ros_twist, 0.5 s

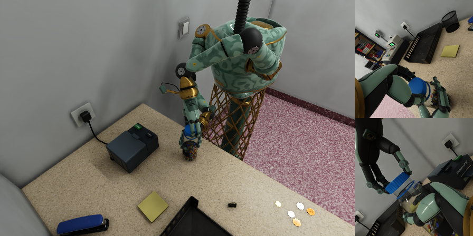R 447 214 1019, 49 87 0, 87 -49 1, 37, tips 13 17 103, 18 76 107, 4 57 105. L 439 191 1085, 1 0 -100, -24 -97 0, 41, tips 14 -15 105, 18 -68 105, 3 -70 105. Camera 730 561 1615, -38 -59 -71, -83 56 -2

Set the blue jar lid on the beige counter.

right_twist: {linear: {x: 0.001, y: -0.001, z: 0.000}, angular: {x: 0.00, y: 0.00, z: 0.00}}
right_gripper: {position: 0.022}
right_thumb: {thumb_x: 0.000, thumb_y: 0.000, thumb_z: 0.000}
right_index: {index_x: 0.000, index_y: 0.000, index_z: 0.000}
right_middle: {middle_x: 0.000, middle_y: 0.000, middle_z: 0.000}
left_twist: {linear: {x: -0.016, y: 0.050, z: 0.034}, angular: {x: 0.01, y: -0.01, z: -0.21}}
left_gripper: {position: 0.027}
left_thumb: {thumb_x: 0.000, thumb_y: 0.000, thumb_z: 0.000}
left_index: {index_x: 0.000, index_y: 0.000, index_z: 0.000}
left_middle: {middle_x: 0.000, middle_y: 0.000, middle_z: 0.000}
